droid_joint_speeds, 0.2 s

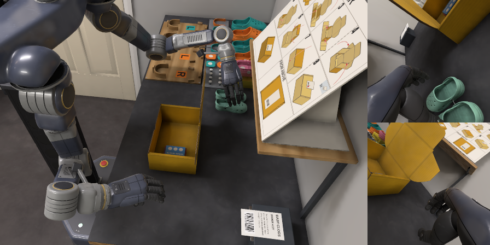R joints 91 4 -25 121 72 -107 -64, 339 -321 904, 42 17 -89, 74 50 45, 41, tips 15 19 124, 21 75 125, 4 75 126, -12 75 122, -27 77 109. L joints 41 47 -46 75 68 -84 -80, 566 200 851, 31 0 -95, -8 100 -2, 90, tips 15 6 124, 21 -99 126, 4 -99 126, -13 -99 121, -28 -100 105. Torso joints 531. Base. Camera 467 -688 1618, -7 68 -73, 99 12 2

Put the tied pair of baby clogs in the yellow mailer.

[0.00, 0.00, 0.00, 0.00, 0.00, 0.00, 0.00, 0.57, 0.000, 0.000, 0.000, 0.000, 0.000, 0.000, 0.000, 0.000, 0.000, 0.000, 0.000, 0.000, 0.000, 0.000, 0.000, -0.01, 0.01, 0.00, -0.03, 0.00, -0.01, 0.00, 0.06, 0.000, 0.000, 0.000, 0.000, 0.000, 0.000, 0.000, 0.000, 0.000, 0.000, 0.000, 0.000, 0.000, 0.000, 0.000, 0.000, 0.000, 0.000, 0.00]
